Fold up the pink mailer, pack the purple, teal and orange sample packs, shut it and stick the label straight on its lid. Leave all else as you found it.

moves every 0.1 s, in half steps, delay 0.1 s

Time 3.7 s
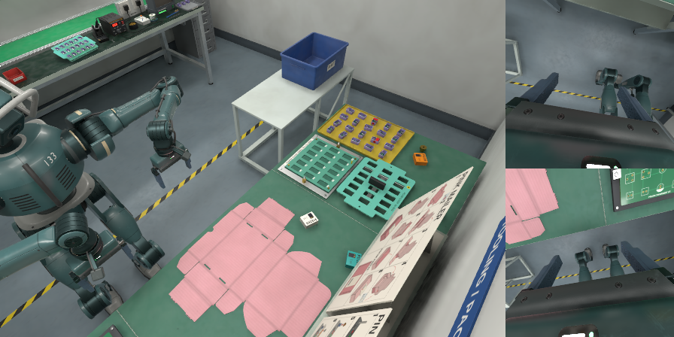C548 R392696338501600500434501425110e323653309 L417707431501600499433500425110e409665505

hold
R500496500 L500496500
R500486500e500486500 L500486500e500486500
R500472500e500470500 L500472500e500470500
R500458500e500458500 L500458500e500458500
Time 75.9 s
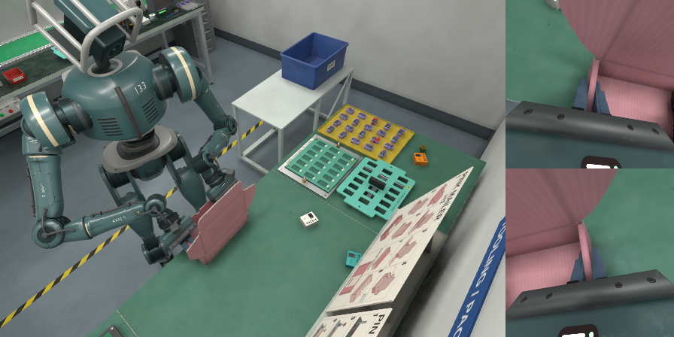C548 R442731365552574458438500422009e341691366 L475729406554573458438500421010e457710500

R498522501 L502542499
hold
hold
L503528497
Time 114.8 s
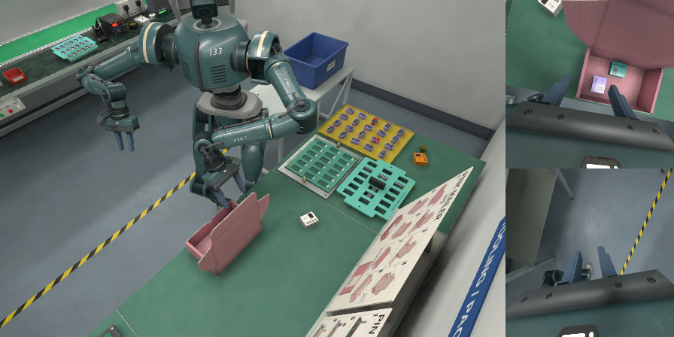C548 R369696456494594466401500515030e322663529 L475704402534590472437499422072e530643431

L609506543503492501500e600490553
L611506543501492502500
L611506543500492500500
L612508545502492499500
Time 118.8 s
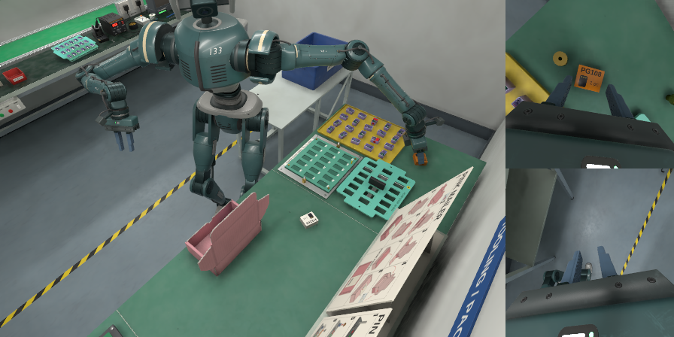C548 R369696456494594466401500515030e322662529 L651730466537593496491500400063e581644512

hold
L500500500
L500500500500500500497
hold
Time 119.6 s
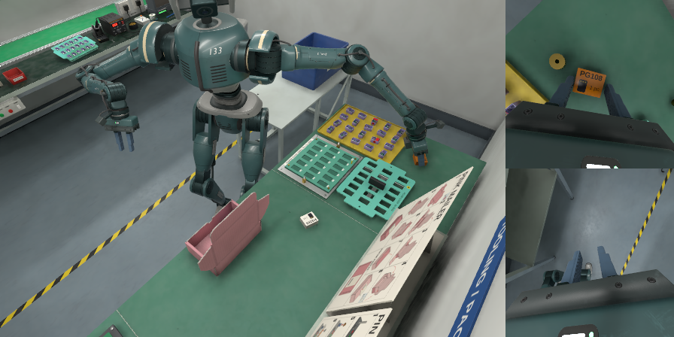C548 R369696456494594466401500516030e322662529 L652733465537593496490500400057e581646510

L500500500500500500497
hold
L500500500500500500497
hold
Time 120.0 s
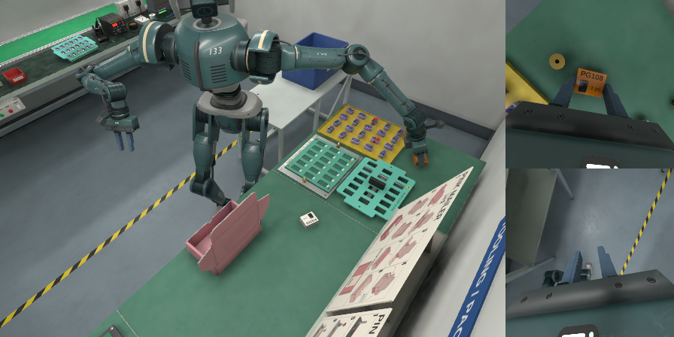C548 R369696456494594466401500516030e322662529 L652733465537593496490500400051e581646510

L500500500500500500497
hold
L500496500
L499482498
L497464499
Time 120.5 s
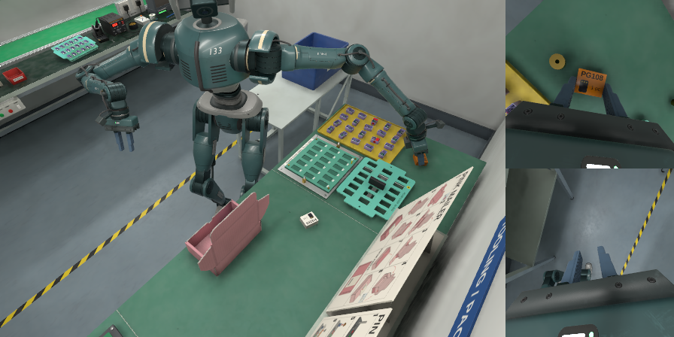C548 R369696456494594466401500516030e322662529 L652732465537593496490500400049e581646510

L492448501
L489436504
L486432503
L486434501
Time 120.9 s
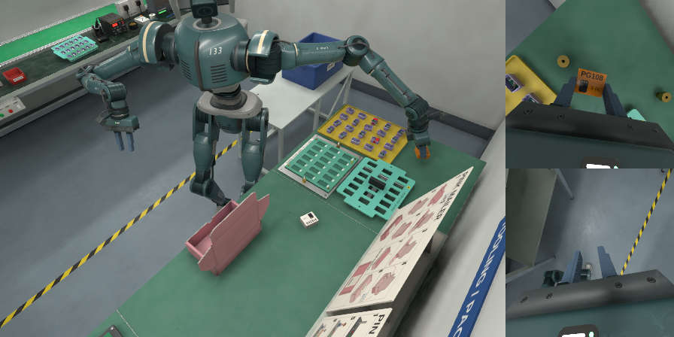C548 R369696456494594466401500516030e322662529 L650719466537593496490500400049e581639517

L491458499
hold
L500500500
hold
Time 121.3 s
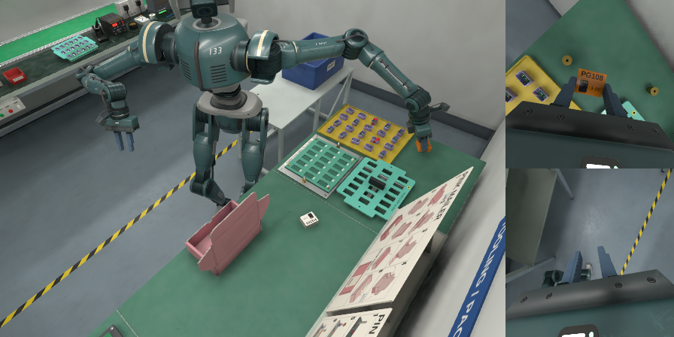C548 R369696456494594466401500516030e322662529 L649713466537593496490500400049e581636519

L495498493500504500500
L474494461500524500500
L448488426500544500500
L427484412500554500500
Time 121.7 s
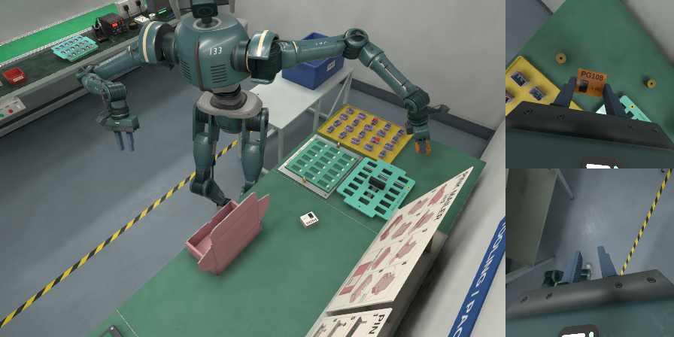C548 R369696456494594466401500516030e322662529 L646712460537593492479500402049e581636519

L416484417501554502500e500500500
L410484428501550502500
L406486434501548502500
L400486442503548501500
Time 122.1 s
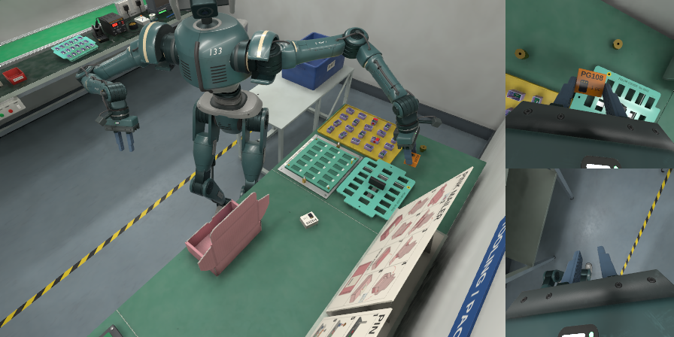C548 R369696456494594466401500516030e322663529 L628709443531593480445500417049e581635519

L395486446501546502500
L393488456501542502500
L390488461501540502500e500498500
L390488465500538500500e501506497
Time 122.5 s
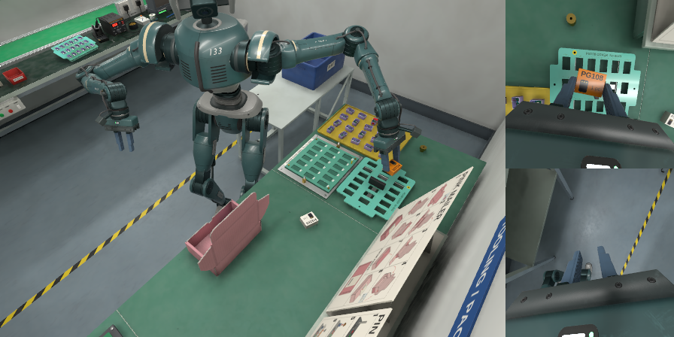C548 R369696456494594466401500516030e322663529 L606706433523593472421501439049e581633519

L387488469500538500500
L387490475501536502500
L387492480501534502500
L387490480501532502500
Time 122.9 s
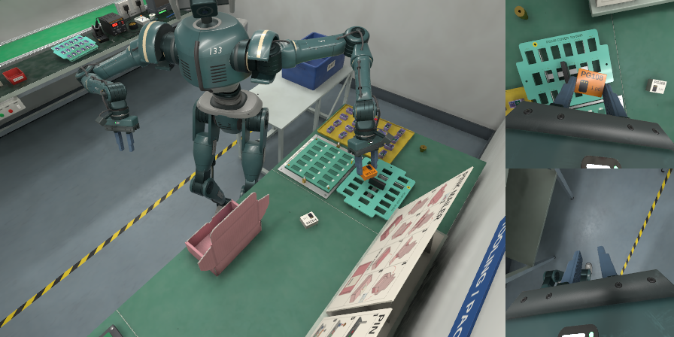C548 R369697456494594466401500516030e322662529 L583704426515593467407501462049e581633517

L386490482501532502500e504506471
L385490487501530502500e503510464
L386490488501530502500e504510460
L385490491501530502500e503506452
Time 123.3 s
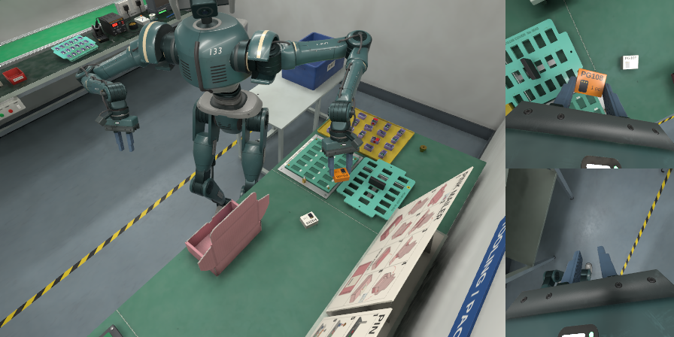C548 R369696456494594466401500516030e322663529 L559701423507594465401501484049e582634511

L385492491501528502500e498508441
L384492494500528500500
L385492497502526499500
L385490497501526502500
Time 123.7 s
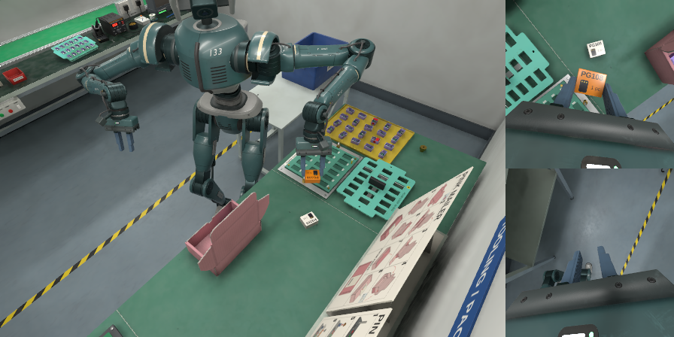C548 R369697456494594466401500516030e322663528 L534700421499594465400501505049e582636499

L385492497501526502500
L386492499500526500500
L385492502500524500500
L384494504501524502500e458512398
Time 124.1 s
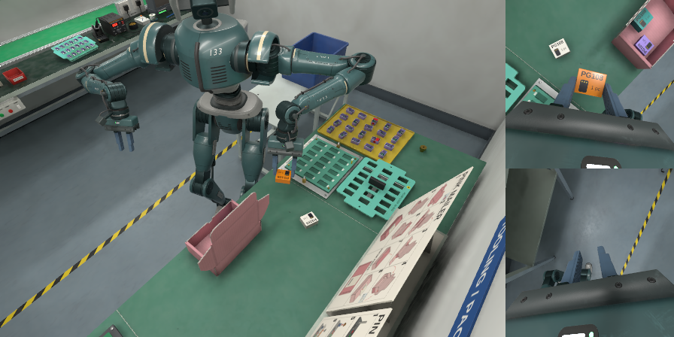C548 R369696456494594466401500516030e322663528 L510698420493594466403501523049e579638481

L386494504501524502500e448506398
L387492503501524502500
L394492505500522500500
L431494503
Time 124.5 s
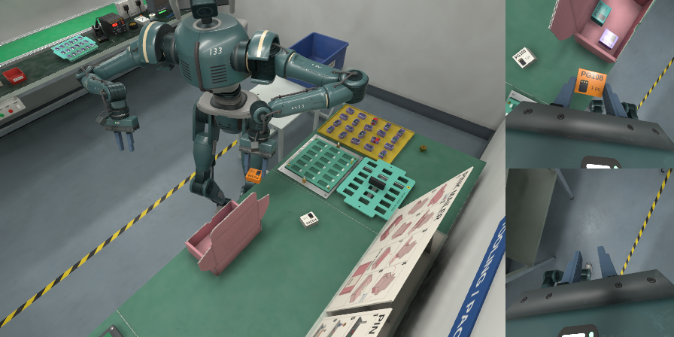C548 R369697456494594466401500516030e322663529 L486696421486594469408500539049e568640459

L475498501
hold
L502500499501502502500
hold
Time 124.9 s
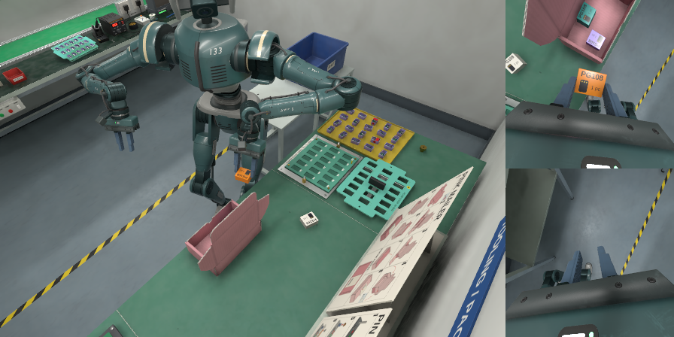C548 R369696456494594466401500516030e322663529 L480696421485594469409500542049e562641452

hold
hold
B501498502
B502496506
B503493511
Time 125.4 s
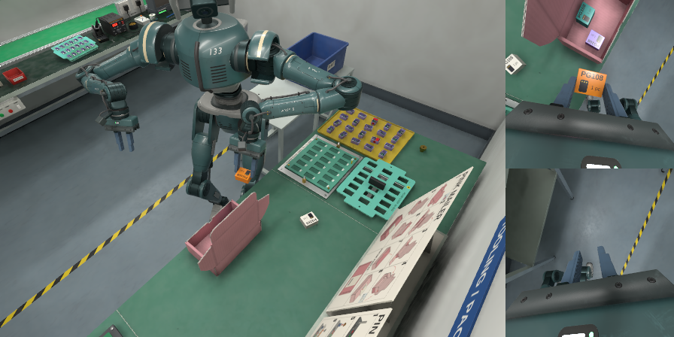C548 R369696456494594466401500515030e322663528 L480696421485594469410499543049e562641452

B504490516
B505486521
L500500500 B506483525
B507481529
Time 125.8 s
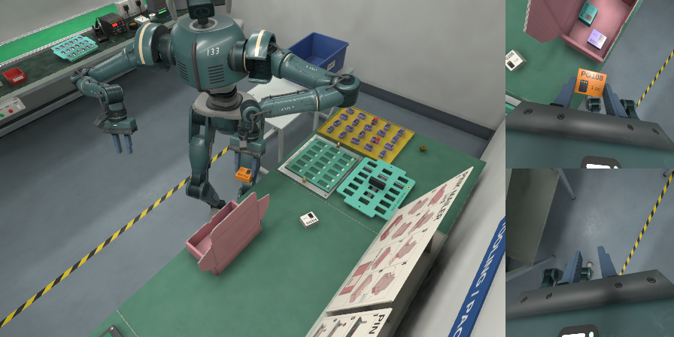C548 R368696452496594466401500511030e318663522 L481696422486594469408499539049e561641457

B509478533
B510475537
B511473541
B512471545
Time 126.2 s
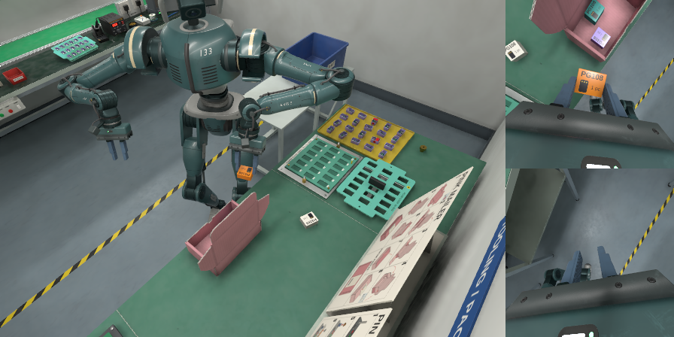C548 R366696443499594466400500502030e310663509 L481696424489594467405499530049e558641466

B513470547
B514467550
B514465553
B515464556
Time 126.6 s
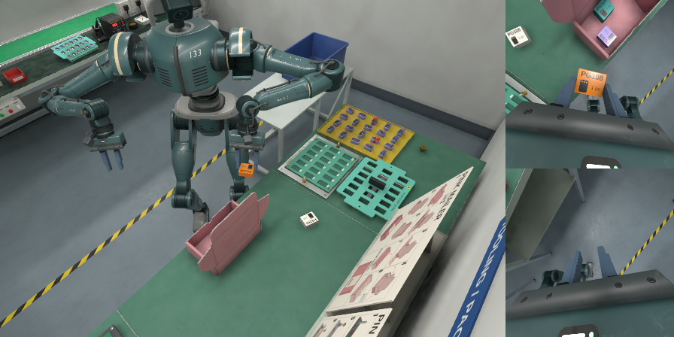C548 R365696429504594466401500486030e299663481 L482696428494594466401499515049e551641483

B516463557
B517462559
B517461560
B517461561
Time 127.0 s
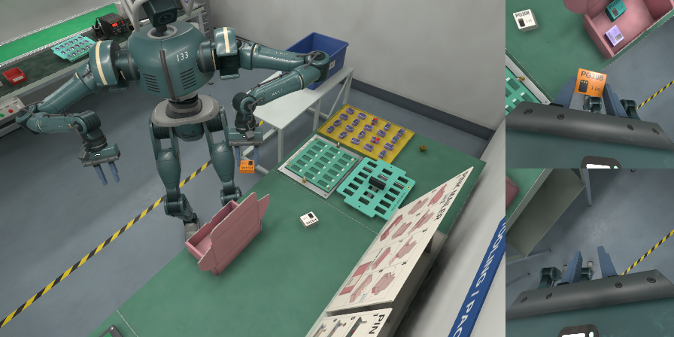C548 R367696415509594467404500472030e294663460 L483696431499594466400499500049e543641495

B517460561
B517460561
B517460561
B517460562
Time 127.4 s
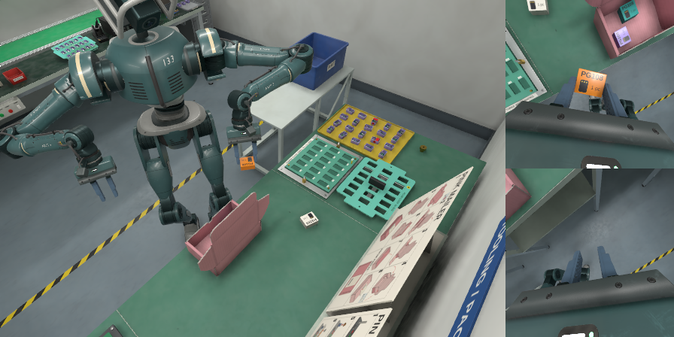C548 R371696399515594469411500455030e291663431 L482696436505594466402499482049e531641509

B517461561
B516462559
B516463557
B515464556
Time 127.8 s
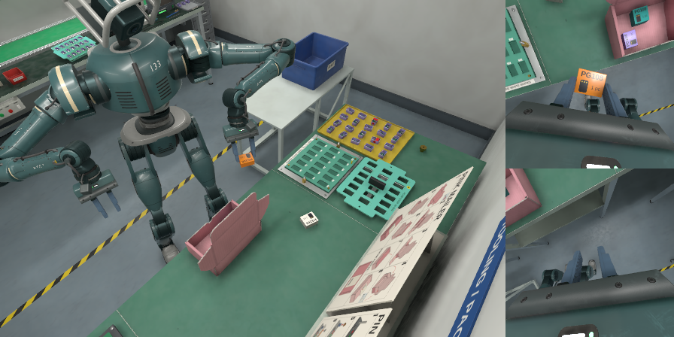C548 R378697384520594472420500440030e294663401 L481696440511594468406499465049e516641520

B514465553
B513467550
B513469548
B512471544
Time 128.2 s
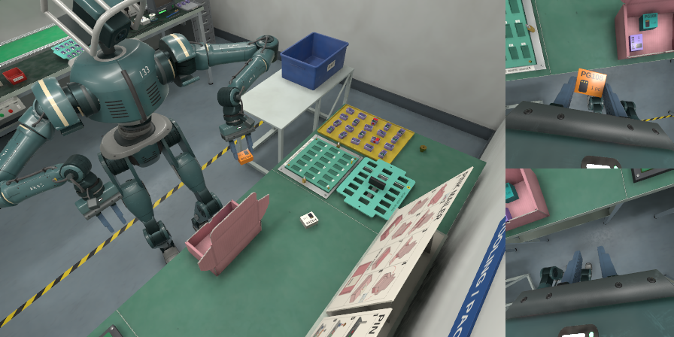C548 R387696372524594476431500428030e301663375 L479696443516594470413499451049e501641528

B511473541
B510476537
B509478534
B508481529
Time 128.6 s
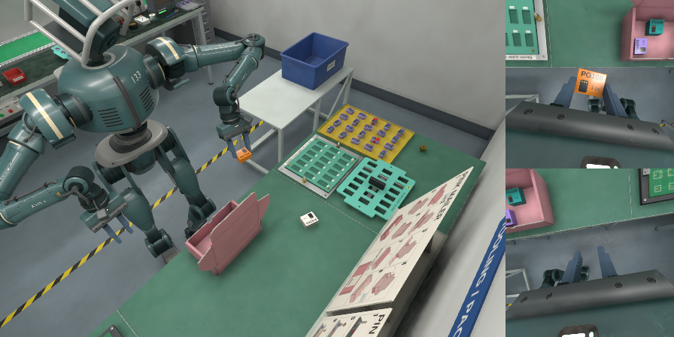C548 R395697363527594479440500420030e309663357 L478696446520594472420499441049e489641533

B506483525
B505486521
B504489517
B503493511
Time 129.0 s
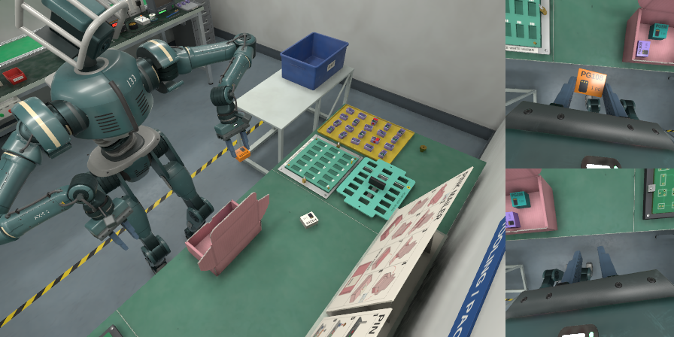C548 R400697358529594481447500415030e316663344 L476696447522594474425499434049e480641535

B502496507
hold
hold
hold
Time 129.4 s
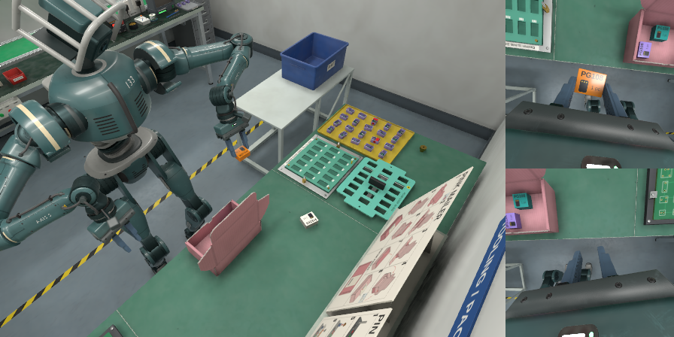C548 R402697357529594482448500414030e317663342 L476696448523594474426499433049e479641535

L483508455500498500500
L464516409499496498500
L453520385499494498500
L454520387499494498500e522520358
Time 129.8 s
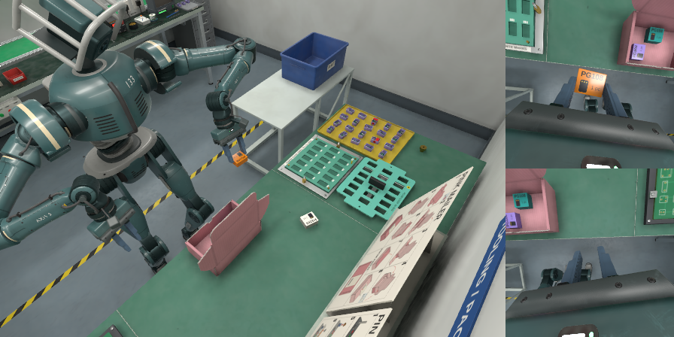C548 R402696358529594482448499415030e317663342 L473697439523594474427500432049e483643524

L455518389499494498500e510514359
L455520389499494498500e494518363
L454520387497496499500e482518370
L454518387497496499500
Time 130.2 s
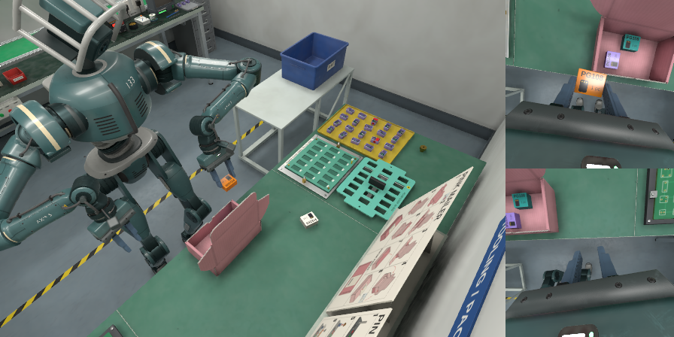C548 R402697357529594482448500414030e317663342 L464702415525594476430500428049e486647494

L455520389497496499500
L454520387497494499500
L455518389497494499500e443514393
L458516396497496499500e441504403
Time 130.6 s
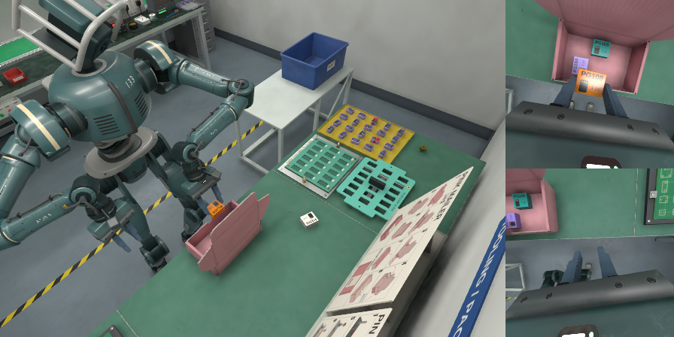C548 R402697357529594482448500414030e317663342 L455706391527593476433500426049e478651469

L473512435499498498500e460502441
L491504476
hold
hold
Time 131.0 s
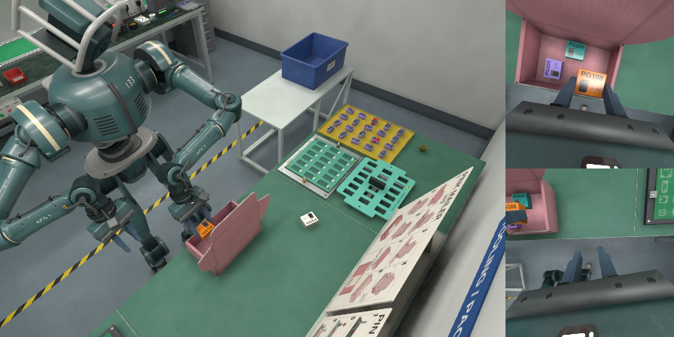C548 R402697357529594482448500414030e317663342 L449708377529593477435501424049e470652455

hold
hold
L507532495498500501500
L510566492
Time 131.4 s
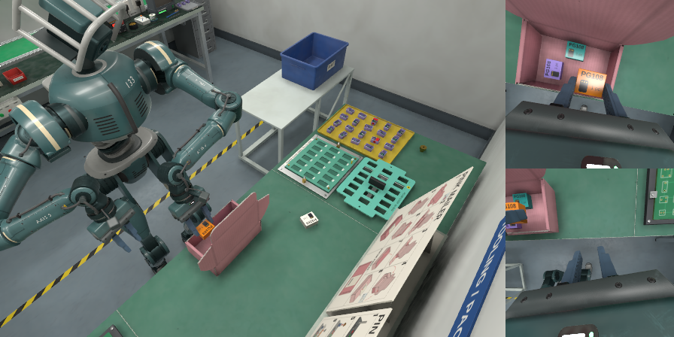C548 R402696357529594482448500414030e317663342 L449708377528593476435500424049e470652455

L508584493
L502580495
L499566498
L500552500e488522496
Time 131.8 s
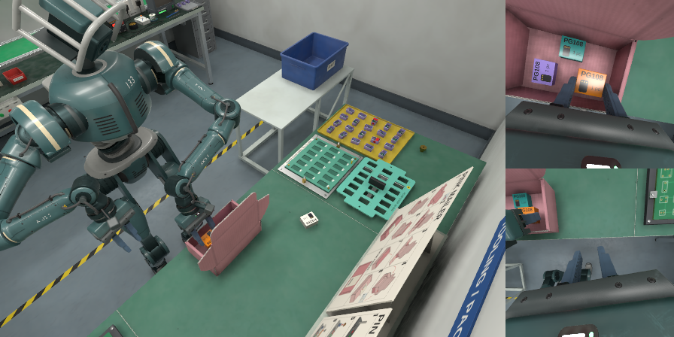C548 R402696357529594482448500414030e317663342 L450723375528593475435500424049e468660455

L502538499e492512497
L500526500
L501514502
L499508503500500500509
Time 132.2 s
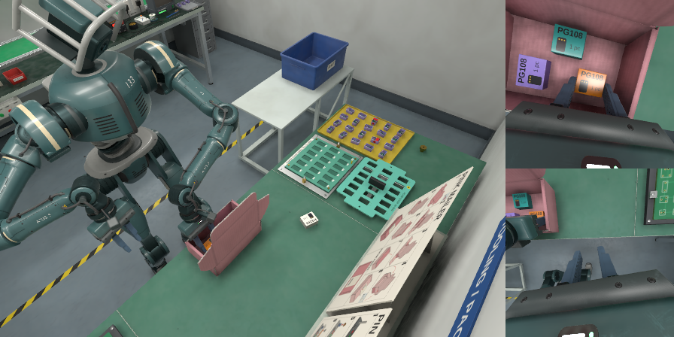C548 R402697357529594482448500414030e317663342 L451732375529593475435500424049e466663455

hold
L500504500
hold
hold
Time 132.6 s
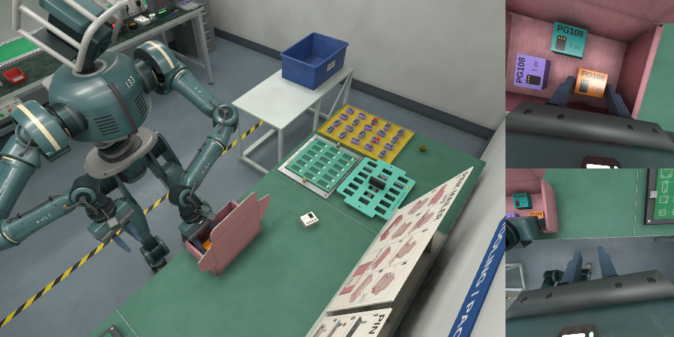C548 R402697357529594482448500414030e317663342 L451733376529593475435500424058e466664455

hold
R530488484502474493505 L495478504
R560474468501450485500 L488454509
R574466458499438481500 L487432511
R573468461501438480500 L487418511
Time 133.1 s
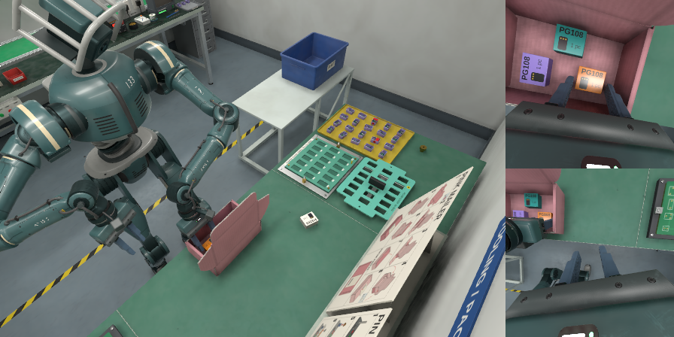C548 R408694354536592488464502407035e317662342 L449728376529593475435500424058e467662456

R571468462501438480500 L489402511e517448500
R569466462499438481500 L492396512502502499460
R569468462499438481500 L512410519503520501460
R570468464499438481500 L535434529503540503460
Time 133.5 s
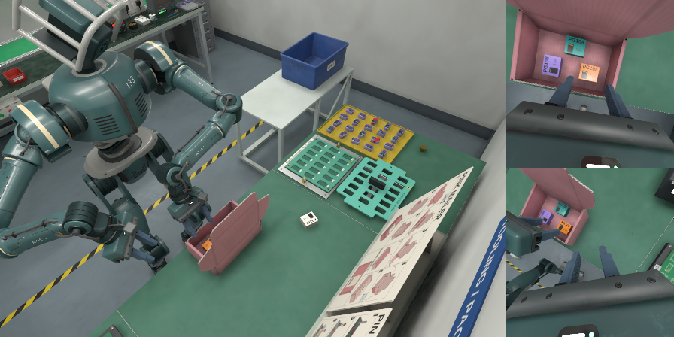C548 R423687346549587508509505400035e324662340 L447709379529593475434500425056e471652456

R568468465499438481500 L552450535503552503460
R562468465500440483500 L554454535503560503461
R536482477500462489500 L546450519503562501500
R513494490 L537440501501562502500
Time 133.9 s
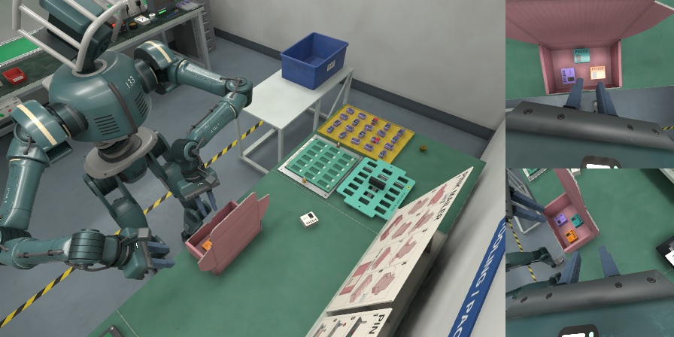C548 R437680339551580532551502414035e341663340 L456696386517594469412500452020e480646470

L527424476498562501500e507464512
L518418459497562499500e497460486
L515414449497562499500
L512420453497556499500
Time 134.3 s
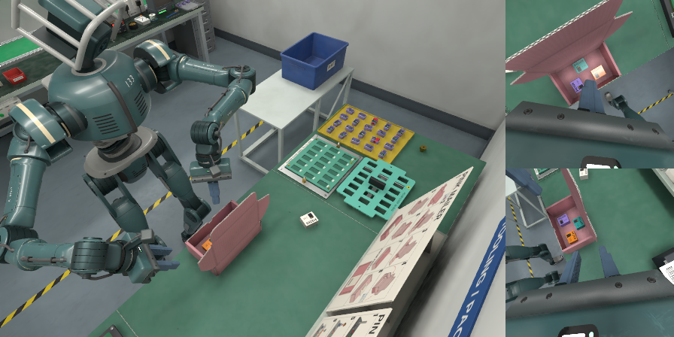C548 R439679338551579535557500418035e343662340 L462681382502593464400500494000e482639474

R500498500 L507444469496538500500
hold
hold
hold
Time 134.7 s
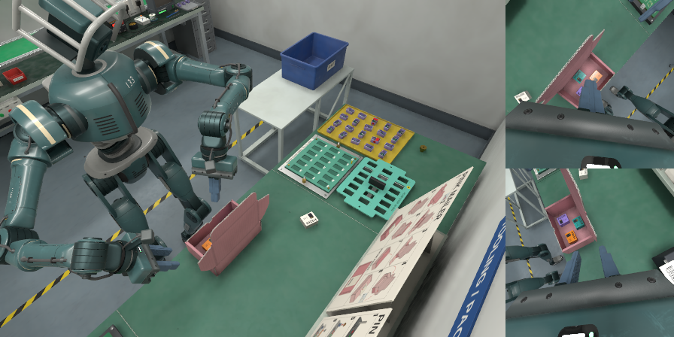C548 R439679338551579535556500417035e343663340 L463670376492593463402500522000e479635469

hold
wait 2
R498500501
hold
hold
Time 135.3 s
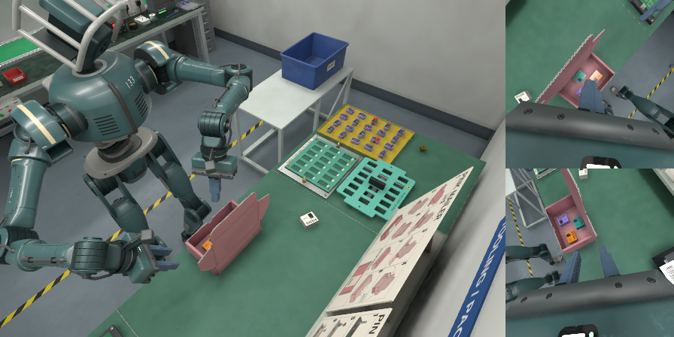C548 R438680338551579535556501417035e343663340 L464670376492593463402500522000e480635469

hold
R530510505501484497500 L510494477500508500500
R556522512502468495487 L518486452500518500500
R567534519503464497500 L524486439500520500500
R558538522501470497500 L524490441500516500500
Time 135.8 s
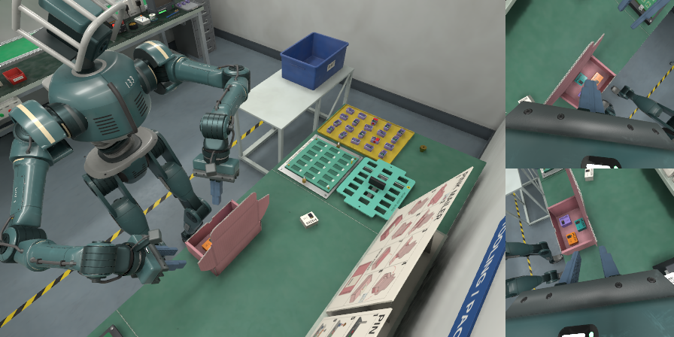C548 R444681340548578541565500424032e351663341 L465669371490593464404500527000e477635464

R545542528501484497500 L528500444500510500500
R536548531 L529512448
R530554533500500500500 L524534463
R528554534 L516550481
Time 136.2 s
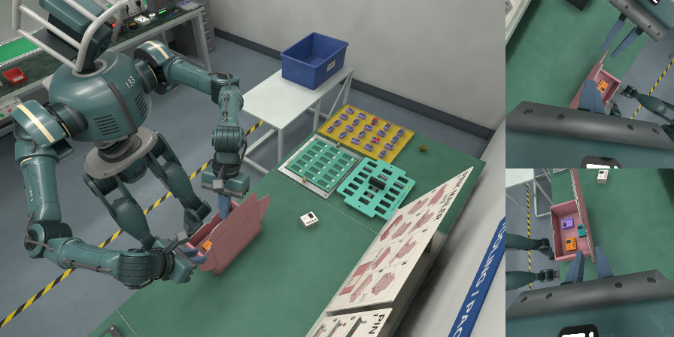C548 R454690345543576549575500434022e362665345 L471669360486593465407499536000e468633451

R531552535 L509538495
R530550533500500500478
R516532519
R505512507 L501500502
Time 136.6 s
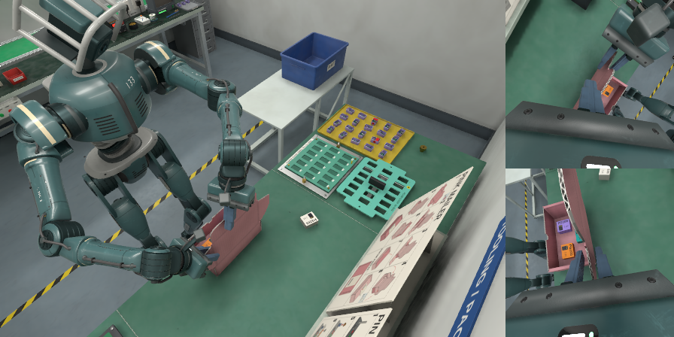C548 R461701353542576549575500434022e366670349 L473676357486593465406500535000e467637449

hold
hold
hold
hold
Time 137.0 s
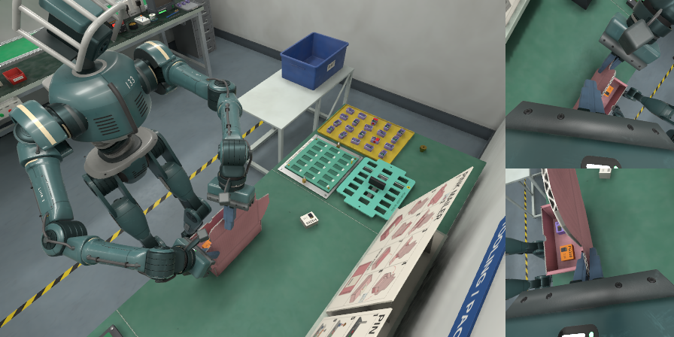C548 R461703354542577549575500434002e367671350 L473676357487593465406500535000e467637449

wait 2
L485500512e515498516
R498500501 L471500524e528496532
L464502533e532502537
L462504534
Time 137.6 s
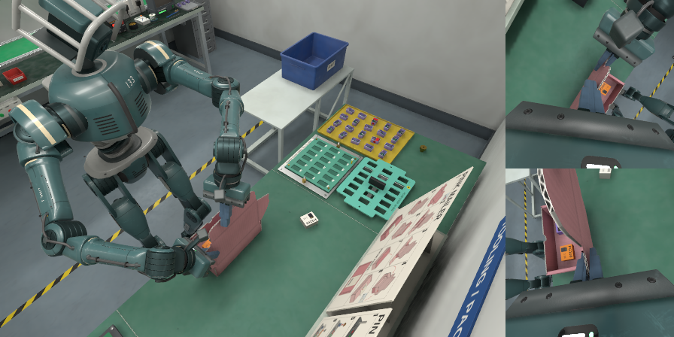C548 R461703354542576549575500434002e366671350 L470676360487593465406500535000e470636453

L459514533
L460522530
L466532528
R502500493 L471540524
